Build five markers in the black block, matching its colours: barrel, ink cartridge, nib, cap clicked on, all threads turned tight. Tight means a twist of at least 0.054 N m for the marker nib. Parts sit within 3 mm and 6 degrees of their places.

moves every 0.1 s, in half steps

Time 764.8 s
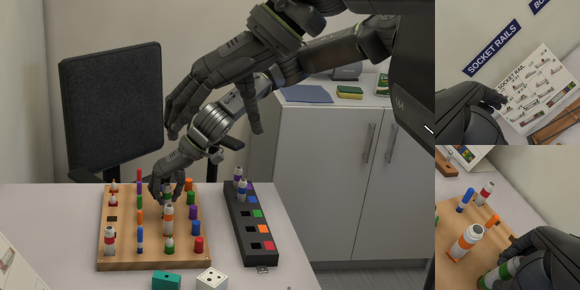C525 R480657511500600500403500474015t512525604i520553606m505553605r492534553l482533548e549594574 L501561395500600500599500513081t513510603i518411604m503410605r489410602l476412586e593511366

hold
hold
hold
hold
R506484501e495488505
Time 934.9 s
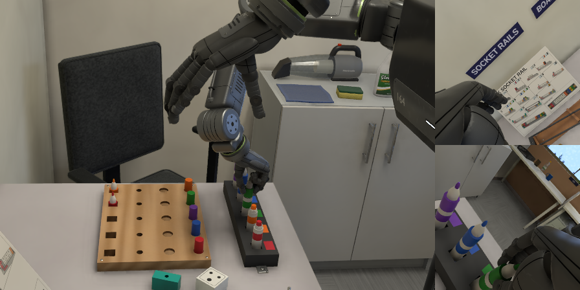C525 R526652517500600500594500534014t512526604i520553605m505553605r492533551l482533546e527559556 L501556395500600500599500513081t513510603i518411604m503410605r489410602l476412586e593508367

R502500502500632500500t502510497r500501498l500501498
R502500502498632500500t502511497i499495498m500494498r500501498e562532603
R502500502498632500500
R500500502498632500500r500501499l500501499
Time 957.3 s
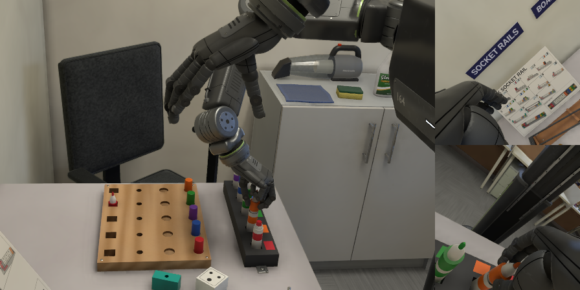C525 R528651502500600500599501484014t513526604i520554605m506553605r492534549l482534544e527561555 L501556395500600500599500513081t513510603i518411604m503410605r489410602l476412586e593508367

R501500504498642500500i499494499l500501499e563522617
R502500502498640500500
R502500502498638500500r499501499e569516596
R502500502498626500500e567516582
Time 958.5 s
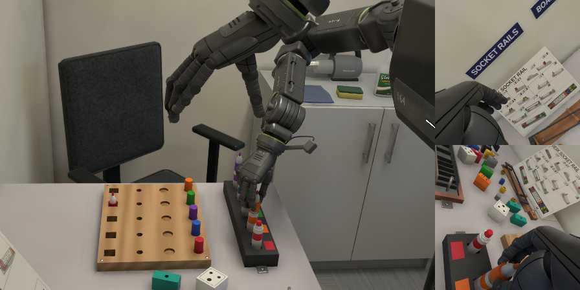C525 R528652502502600501427502432016t512525604i520554605m506553605r492536548l482535544e558581588 L501555395500600500599500513081t513510603i518411604m503410605r489410602l476412586e593508367

Rt500499500i500501500m500501500l500500499
R500498498499508504500t500498500i500502500
R502500500500444502500t501498500i500503500m500502500
R502500502500396500500t501497500i500503500m500503500
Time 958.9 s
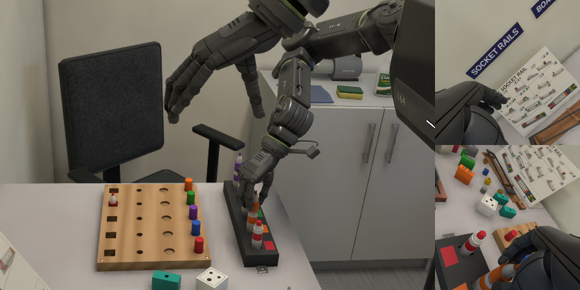C525 R528652502501600501421501439019t512523604i520556605m506554605r492536547l481535543e559585587 L501556395500600500599500513081t513510603i518411604m503410605r489410602l476412586e593508367

R504498501500380500500t500496500i500504500m500505500r500499503l501499502
R500496500496382501500l501498503e441416488
R498494498496392501500t500498500r500498504l501499505
R494496501498398500500r500499505l500500503
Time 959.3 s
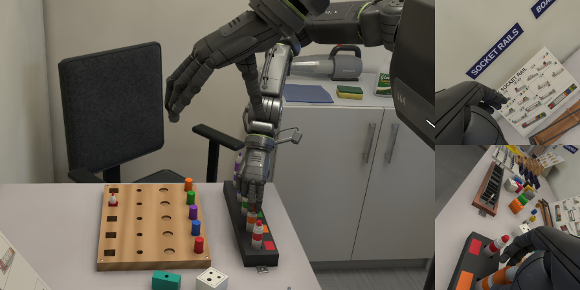C525 R529652502501600501484501401027t513519604i520560605m506559605r492534551l482533547e552572587 L501555395500600500599500513081t513510603i518411604m503410605r489410602l476412586e593508367

R494496503500398502500l500500502
R498496500498394500500l500500501
R502494498498382498500r500500502l500500501
R504494497498372498500l500500501
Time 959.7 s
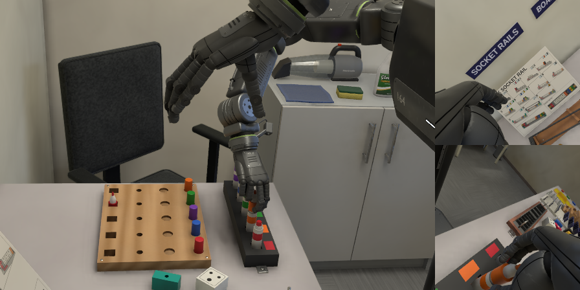C525 R528652503500600501546501411028t513519604i520560605m506559605r492533555l482533549e543569580 L501555395500600500599500513081t513510603i518411604m503410605r489410602l476412586e593508367

R504496497498362498500l500500501e439520417
R504498497500360498500
R502498498500358500500e433494396
R502498498500358500500e428462378
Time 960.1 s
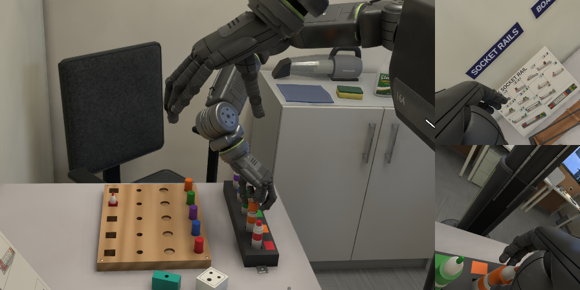C525 R528652502500600499596500473028t513519604i520560605m506559605r492533556l482533549e534572566 L500556395500600500599500513081t513510603i518411604m503410605r489410602l476412586e593508367

R502498500502358502500e430438364
R500498502502358502500e441430360
R501498504502358502500e459432367
R499498504502362502500t500503500i500497500m500497500l500499501e474444383 Le496500501
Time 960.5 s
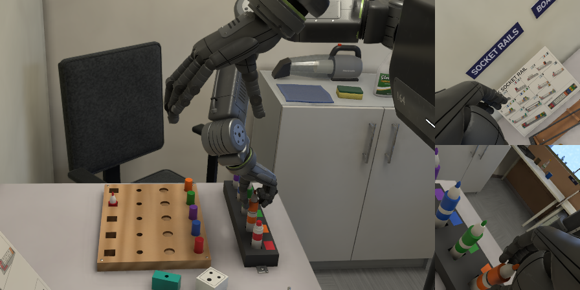C525 R528651502500600499585500553027t513519604i520560605m506559605r492533556l482533549e524561544 L501555395500600500599500513081t513510603i518411604m503410605r489410602l476412586e593507367

R501498504502376502500t500505500i500494500m500495500e483452399
R501500504502398502500
R501498504502434502500t500502500i500498500m500498500
Rt500504499i499497499m500498499r500500499l501500499
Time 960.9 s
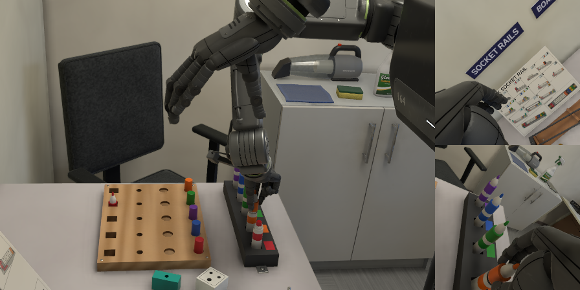C525 R528651502500600500544500590019t513523604i520555606m506555605r492533556l482532550e522555531 L501556395500600500599500513081t513510603i518411604m503410605r489410602l476412586e593508367

Rt501509498i499495499m499496499r500500498l501501498
Rt501512497i499494498m499495498r500500497
Rt501509498l501500498
Rt500509498r500500497l500500498
Ri499494498
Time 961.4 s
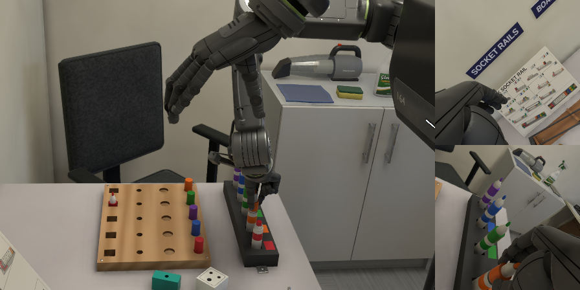C525 R528652502500600500542500591014t513526604i520554605m505552604r492533552l483533547e522555530 L501556395500600500599500513081t513510603i518411604m503410605r489410602l476412586e593508367

Rt500509497r500500498l500500498
Rr500500498
R501500504t501510497m500496499r500500498l500501498
Rr500500498
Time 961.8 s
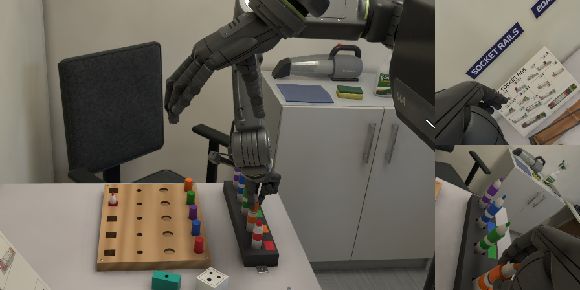C525 R528652502500600500542500591014t512526604i520553605m505552604r492533550l482533545e522555530 L501556395500600500599500513081t513510603i518411604m503410605r489410602l476412586e593508367

Rr500501498l500501498
Ri499494499
hold
hold
R502498502500524500500r500501499l500501499e501502506
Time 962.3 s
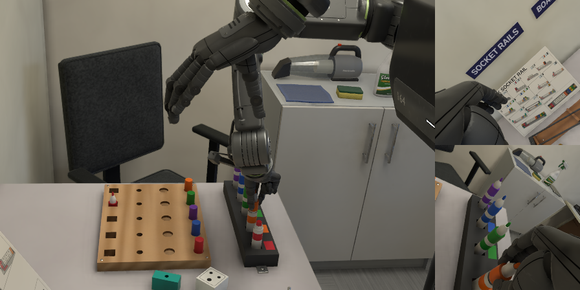C525 R528652502500600500542500591014t512526604i519553605m505552604r492534548l482534543e522555530 L501556395500600500599500513081t513510603i518411604m503410605r489410602l476412586e593508367

R502500502500552500500
R500500502500586500500
R500500502500612500500e507518564
R503500504498626500500r499501500
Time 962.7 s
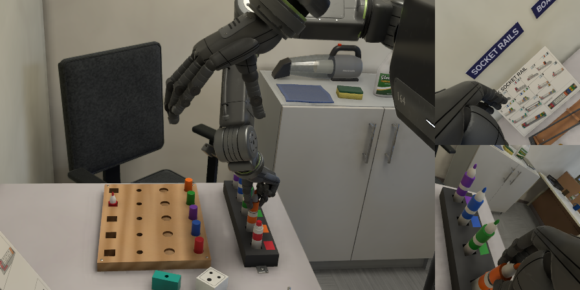C525 R528652502500600500576500565014t512526604i519553605m505552605r492535547l482535543e522557536 L501556395500600500599500513081t513510603i518411604m503410605r489410602l476412586e593508367

R502500502498634500500e517512588
R502500502498634500500e529528609
R502500502500636500500e541540619
R501500504500636500500
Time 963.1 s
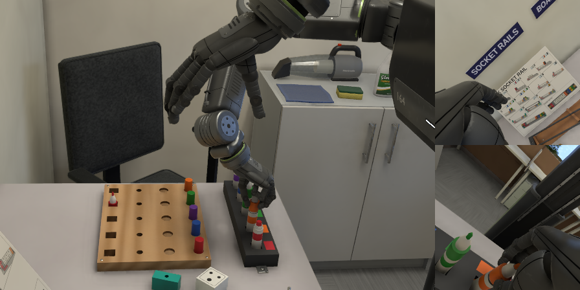C525 R528652502499600500600501492014t512526604i519553605m505552605r491536547l482535543e526561553 L501556395500600500599500513081t513510603i518411604m503410605r489410602l476412586e593508367

R503500504498636498500e559532616
R502500502498636500500
R502500502498634500500
R502500502498630500500e563506584
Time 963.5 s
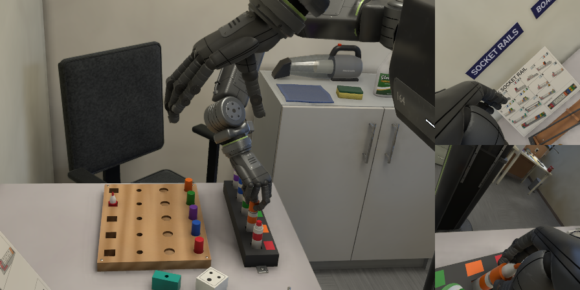C525 R528652502500600501564501423014t512526604i519553605m505552604r491536547l482535543e536564571 L501555395500600500599500513081t513510603i518411604m503410605r489410602l476412586e593508367

R502500502498624502500e561512571
R504500499498614502500e560518563
R506498497496604501500e562536554
R507498495496600501500e574566550
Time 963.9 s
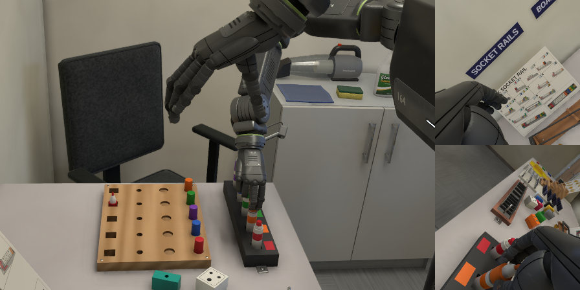C525 R528652503501600502500502400014t511526604i520553605m505552604r491536547l482535543e546566583 L501555395500600500599500513081t513510603i518411604m503410605r489410602l476412586e593508367

R504500497498606500500e581584543
R500500500499618504500
R498498502499628504500t503509498
R498498500499634506500t503507498m500497499
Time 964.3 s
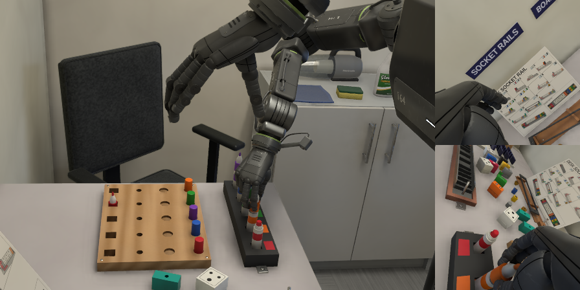C525 R529652502502600501447502415014t511526604i519553605m505552604r491536547l482535543e558580589 L501555395500600500599500513081t513510603i518411604m503410605r489410602l476412586e593508367

R498498498499622506500t501503499i500498499m500499499e509578468
R498498498499600506500t499500500i500501500m500501500
R500496498499546504500t499499500m500502500
R502498500498488502500t500499500i500502500m500502500
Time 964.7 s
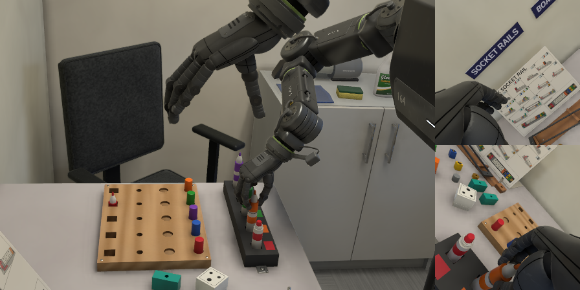C525 R528652502501600500405501468016t511525604i520554605m505554604r491536547l482535543e559591584 L501556395500600500599500513081t513510603i518411604m503410605r489410602l476412586e593508367

R502498500500430502500t500498500i500503500m500502500
R504500501500392500500t500496500i500504500m500504500
R502498502500374500500t500496500i500504500r500500501l500500501
R502498500498370500500t501497500l500499503e456416504
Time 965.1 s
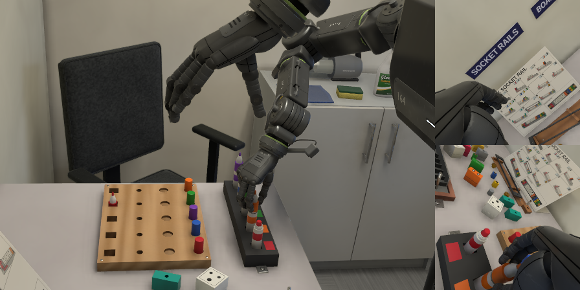C525 R529652502501600501426502433022t511522604i520557605m505557604r491536547l482535543e559582588 L501555395500600500599500513081t513510603i518411604m503410605r489410602l476412586e593508367

R500494498496378501500m500502501r500498505
R496494499496390501500r500499503l501498504e421410467
R494494501498398502500t501499500l500499502
R494496503500392502500m501501500r500500502
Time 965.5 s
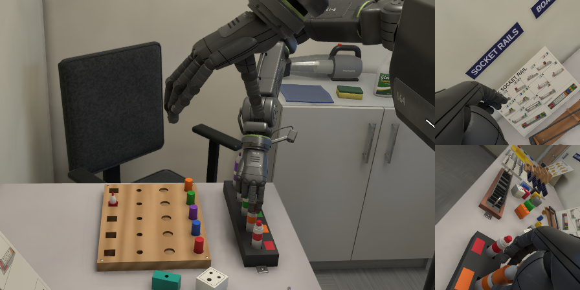C525 R529652502501600501487501401026t512520604i520559605m505559605r491534551l482533546e548569585 L501556395500600500599500513081t513510603i518411604m503410605r489410602l476412586e593508367

R500496500498378500500l500500501
R504494497498366498500
R503494495497360496500r500500502l501500501
R503496495500360498500l501500501
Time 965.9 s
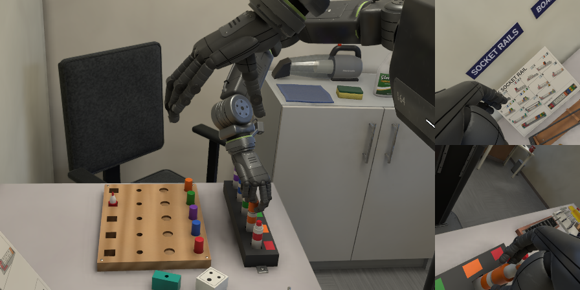C525 R528652503499600500563501422027t512519604i520559605m506560605r491534553l482533548e540571575 L501555395500600500599500513081t513510603i518411604m503410605r489410602l476412586e593508367

R502498498500360498500r500500502l500500501e436508401
R502498498500360498500l500500501e429480384
R502498500502360500500l500500501e429450372
R502498500502360502500r500500501e436432365
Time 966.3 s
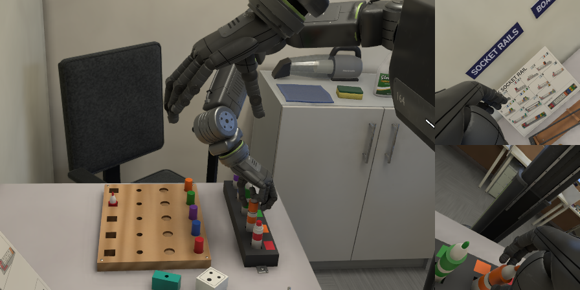C525 R528652502500600499600500493027t512519604i520559605m506560605r491534555l482533549e529569558 L501556395500600500599500513081t513510603i518411604m503410605r489410602l476412586e593508367

R500498502502360502500e450430366
R501498504502360502500l501500501e466436372
R499496504504362501500t500501500i500498500m500498500 Le496502501
R501496504502376502500t500504500i500495500m500495500e487462415
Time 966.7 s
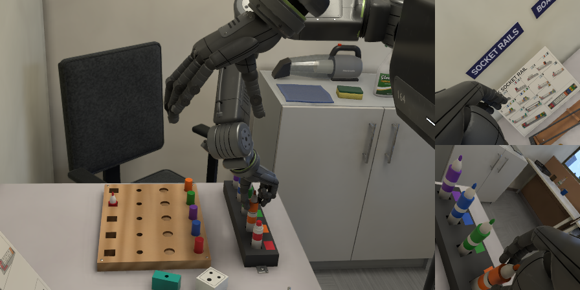C525 R528652502500600499580501560027t512519604i520559605m506560605r491534556l482533550e522558537 L501555395500600500599500513081t513510603i518411604m503410605r489410602l476412586e593507366

R501500504502398502500
R500498502502434502500t500504500i500496500m500495500
R500500502502466502500t500503500
Ri500498500
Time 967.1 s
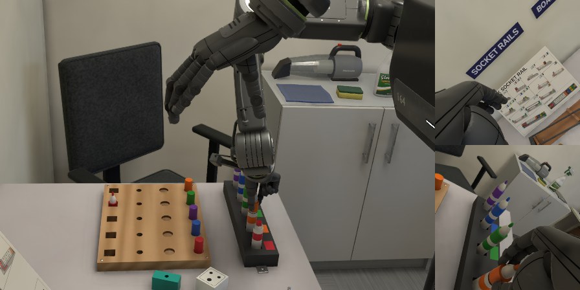C525 R528652502500600500536500593018t512523604i520554605m506554605r491534556l482533550e522555529 L501555395500600500599500513081t513510603i518411604m503410605r489410602l476412586e593508367

Rt501506499i500496499m499497499r500500498l500500498
R502498502500500500500t501511497i499494498m499495498
Rr500500497
Rt501511497i499494499m500494498l501500498
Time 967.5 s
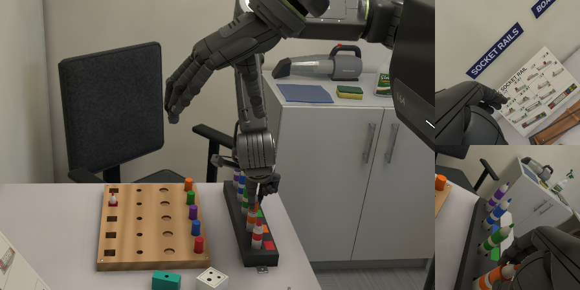C525 R528652502500600500533500594014t513526604i520552605m505553605r491534554l482533548e522555529 L501556395500600500599500513081t513510603i518411604m503410605r489410602l476412586e593508367

Rr500500498
R502500502500510500500i499494498r500500498l501500498
R500500502500532500500t501510497r500500498l500500498
R502500502498562500500t500508498i499496499m500496499r500500498
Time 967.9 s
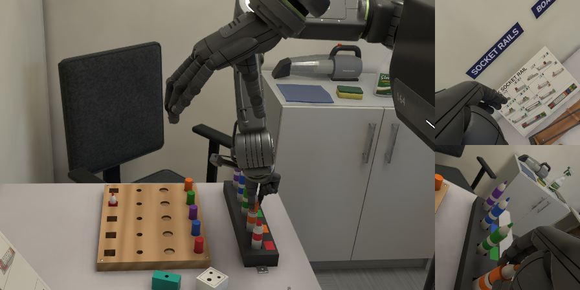C525 R528652502500600500539500592014t513525604i520552605m505552605r492534551l483533546e522555530 L501556395500600500599500513081t513510603i518411604m503410605r489410602l476412586e593508367

R503500504498594500500r500500498l500500498e504516548
R503500504498618500500t501510497i499495498m500495498r500500498 Le496498501
R501500504500632500500t502508498i500496499m500496498r500501498l500501498
R502500502500636500500t502505499i500497499m500497499e517520586
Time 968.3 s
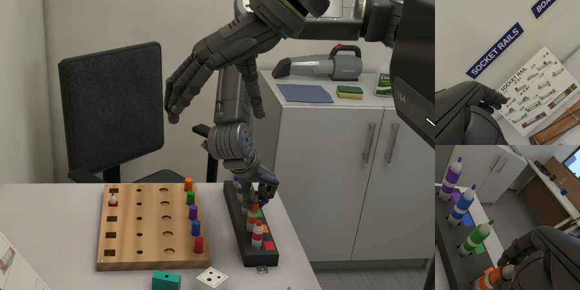C525 R528652502500600500580500560014t511525604i520552605m505553605r492534549l482533544e523559540 L501556395500600500599500513081t513510603i518411604m503410605r489410602l476412586e593508366

R500498502500638500500t502506499m500497499
R502500502498638500500r500501499l500501500e541530617
R502500502498638500500t501505499
R503500504498636500500t501504499i499498499m500498499r500501500l500500501
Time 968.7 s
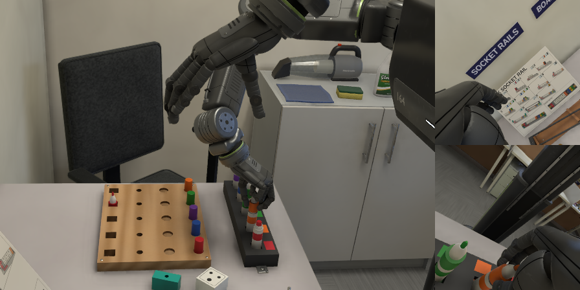C525 R528652502500600501596501473015t512525604i520552605m505553605r492535548l482535543e528562558 L501556395500600500599500513081t513510603i518411604m503410605r489410602l476412586e593508366

R503500504498636500500t501503499r500500502
R502500502498636500500i499499500m500499500l501499502e563508597
R502500502498634500500t501505499i500498500m500498499r500499502e566508588
R502500502498628500500t502510497i499496499m500496498e559506571
